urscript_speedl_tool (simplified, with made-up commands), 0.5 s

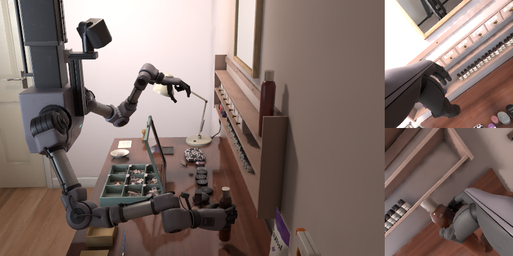R 120 716 1218, 45 18 88, 89 0 -46, 39, tips 15 20 124, 23 74 125, 5 75 125, -13 74 122, -33 69 109. L -57 489 1943, 42 91 0, -91 42 1, 60, tips 15 -9 124, 24 -84 125, 5 -84 125, -11 -40 66, -27 -38 59. Base. Camera 882, 0 32 95, 100 0 0

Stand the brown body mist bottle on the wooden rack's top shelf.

right: speedl(in_tool([0.207, -0.058, -0.058, -0.28, 0.00, 0.05]), a=5)
right: rq_move(191)
right: set_thumb([0.000, 0.000, 0.000])
right: set_index([0.000, 0.000, 0.000])
right: set_middle([0.000, 0.000, 0.000])
right: set_ring([0.000, 0.000, 0.000])
right: set_little([0.000, 0.000, 0.000])
left: speedl(in_tool([0.000, 0.000, 0.000, 0.00, 0.00, 0.00]), a=5)
left: rq_move(96)
left: set_thumb([0.000, 0.000, 0.000])
left: set_index([0.000, 0.000, 0.000])
left: set_middle([0.000, 0.000, 0.000])
left: set_ring([0.000, 0.000, 0.000])
left: set_little([0.000, 0.000, 0.000])
set_base([0.000, 0.000, 0.000])
